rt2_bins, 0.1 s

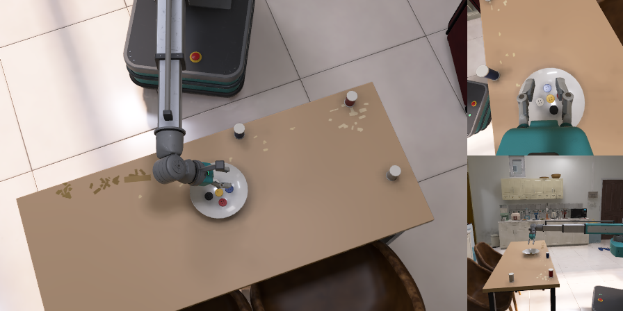R 853 265 873, -17 73 -66, 97 23 0, 34. Camera 1360 360 2656, -31 -4 -95, -13 99 -1

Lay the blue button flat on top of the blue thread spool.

0 127 128 121 128 128 128 133
